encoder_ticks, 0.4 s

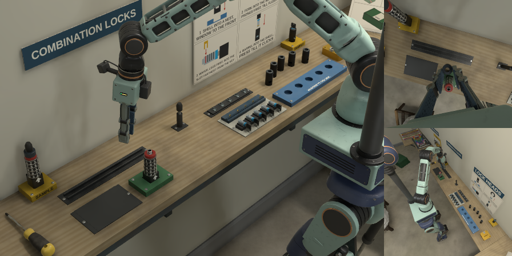R joints -46 42 6 79 -8 53 23, 441 458 150, 11 6 -99, 51 -86 0, 28. Torso joints 417. Base. Camera -614 1270 1154, 57 -56 -60, -71 -71 0
1530,2524,2114,2949,1959,2648,2315,28,417,0,0,2048

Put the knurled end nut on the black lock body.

1519,2431,2141,3120,1947,2576,2281,22,417,0,0,2048
